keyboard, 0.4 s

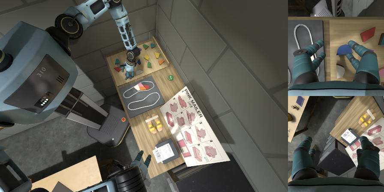R -54 617 -86, 0 100 0, 45 0 89, 112, tips 19 -66 131, 19 66 131, -19 66 131, -19 -66 131. L -178 889 526, -35 93 -14, -38 0 92, 57, tips 19 37 131, 19 -37 131, -19 -36 131, -19 36 131. Base. Camera 975, -5 93 36, 100 5 0

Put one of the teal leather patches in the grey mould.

L> a60 f2 w89 k1 e7 j3
